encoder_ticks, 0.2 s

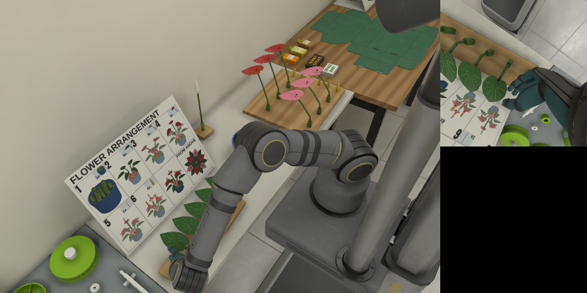R joints -52 54 27 87 -68 65 -52, 338 381 99, 92 -26 -29, -29 5 -96, 18, tips 13 24 105, 18 54 105, 4 54 105. Torso joints 576. Base. Camera -72 602 980, 45 -50 -74, -79 -61 -7
1454,2660,2358,3039,1272,2792,1455,18,13,24,105,18,54,105,4,54,105,576,0,0,2048

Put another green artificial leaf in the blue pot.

1483,2643,2342,3094,1251,2749,1471,18,13,23,105,18,54,105,4,54,105,576,0,0,2048
